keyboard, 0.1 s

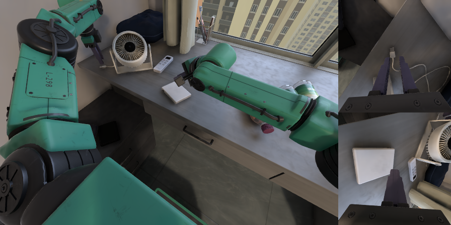R 32 356 449, -40 71 58, -40 -71 58, 0. L -327 366 613, -3 98 22, -18 -22 96, 22. Camera 414, 0 79 62, 100 0 0

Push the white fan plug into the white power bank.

-
